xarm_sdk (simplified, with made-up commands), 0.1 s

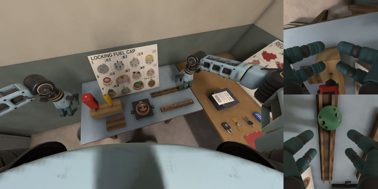R 525 -280 71, -1 0 -100, -95 -31 1, 54, tips 19 -35 131, 19 34 131, -19 35 131, -19 -34 131. L 331 381 115, 0 0 -100, 100 9 0, 16, tips 19 16 109, 19 -16 109, -19 -16 109, -19 16 109. Base. Head 0 60. Camera 120 1 633, 50 0 -87, 0 -100 0
right.set_servo_cartesian([525.3, -280.5, 71.1, 179.7, 0.2, -71.8])
right.set_gripper_position(408)
right.move_thumb(18.6, -35.4, 130.9)
right.move_index(18.6, 34.5, 131.2)
right.move_middle(-18.6, 34.6, 131.3)
right.move_ring(-18.6, -34.5, 131.0)
left.set_servo_cartesian([331.5, 381.5, 114.8, 180.0, 0.1, 94.9])
left.set_gripper_position(121)
left.move_thumb(18.6, 16.3, 109.4)
left.move_index(18.6, -15.8, 108.9)
left.move_middle(-18.6, -16.0, 108.9)
left.move_ring(-18.6, 16.4, 109.1)
base.move(0.0, 0.0, 0.0)
head.move(0.0, 59.9)

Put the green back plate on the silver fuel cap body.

right.set_servo_cartesian([541.2, -307.6, 49.1, 179.9, 0.1, -69.6])
right.set_gripper_position(424)
right.move_thumb(18.6, -36.1, 130.9)
right.move_index(18.6, 35.9, 131.2)
right.move_middle(-18.6, 36.0, 131.2)
right.move_ring(-18.6, -35.9, 131.0)
left.set_servo_cartesian([331.7, 381.4, 114.7, 180.0, 0.1, 94.9])
left.set_gripper_position(119)
left.move_thumb(18.6, 16.4, 109.5)
left.move_index(18.6, -15.9, 108.8)
left.move_middle(-18.6, -16.0, 108.8)
left.move_ring(-18.6, 16.6, 109.1)
base.move(-0.1, 0.1, 0.0)
